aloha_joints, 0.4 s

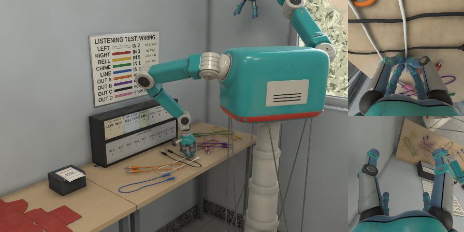R joints 136 27 -87 28 124 -115 -62, 480 -90 1487, 14 10 -98, -17 98 7, 126, tips 0 -73 123, 72 0 123, 0 72 123, -72 0 123. L joints 59 64 -120 118 30 -35 -11, 259 303 776, 8 -16 -98, 35 93 -12, 7, tips 0 8 122, 9 0 122, 0 -12 124, -12 0 124. Torso joints 549. Base. Camera -1316 776 1485, 93 -23 -29, -24 -97 -1
[1.029, 1.116, -2.086, 2.066, 0.522, -0.603, -0.191, 0.06, 0.000, 0.008, 0.122, 0.009, 0.000, 0.122, 0.000, -0.012, 0.124, -0.012, 0.000, 0.124, 2.366, 0.477, -1.520, 0.495, 2.156, -2.001, -1.078, 1.00, 0.000, -0.073, 0.123, 0.072, 0.000, 0.123, 0.000, 0.072, 0.123, -0.072, 0.000, 0.123, 0.549, 0.000, 0.000, 0.000]

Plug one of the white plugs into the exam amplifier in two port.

[1.125, 1.198, -2.108, 2.189, 0.586, -0.640, -0.225, 0.00, 0.000, -0.001, 0.116, -0.008, 0.000, 0.111, 0.000, 0.009, 0.110, 0.009, 0.000, 0.110, 2.366, 0.474, -1.520, 0.491, 2.156, -2.002, -1.080, 1.00, 0.000, -0.073, 0.123, 0.072, 0.000, 0.123, 0.000, 0.072, 0.123, -0.072, 0.000, 0.123, 0.549, 0.000, 0.000, 0.000]
